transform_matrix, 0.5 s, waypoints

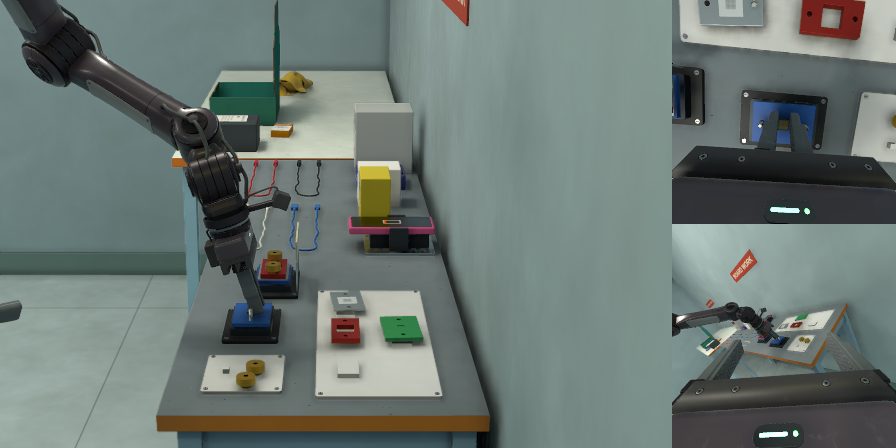R 306 -183 249, 51 86 -7, 76 -49 -44, 110. L 429 338 36, 28 8 -96, 27 -96 0, 15. Base. Camera 963 -1161 651, -25 92 -29, 96 26 0
right matrix: 0.408 0.756 0.511 0.306 -0.170 -0.487 0.856 -0.183 0.897 -0.437 -0.070 0.249; gripper: 0.110
left matrix: 0.922 0.272 0.276 0.429 0.260 -0.962 0.078 0.338 0.287 0.000 -0.958 0.036; gripper: 0.015
base: 0.000 0.000 0.000

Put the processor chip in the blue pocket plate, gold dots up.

right matrix: 0.408 0.756 0.511 0.306 -0.171 -0.487 0.857 -0.183 0.897 -0.437 -0.070 0.249
left matrix: 0.922 0.271 0.276 0.428 0.260 -0.963 0.078 0.338 0.287 0.000 -0.958 0.034; gripper: 0.022
